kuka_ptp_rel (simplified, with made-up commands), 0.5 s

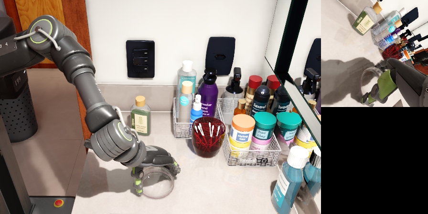R joints 117 -5 -54 81 -86 73 54, 546 -321 21, 13 -12 -98, 67 74 0, 82, tips 16 -1 112, 25 98 109, 6 97 114, -11 96 112, -28 92 94. Torso joints 779. Camera 552 -874 630, 1 82 -58, 100 0 1

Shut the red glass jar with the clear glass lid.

PTP_REL {A1 4.64, A2 -2.93, A3 -2.78, A4 -2.14, A5 -3.52, A6 3.15, A7 7.61}
GRIP(67.6)
SET_ring({ring_x 0.0, ring_y -1.1, ring_z 0.1})
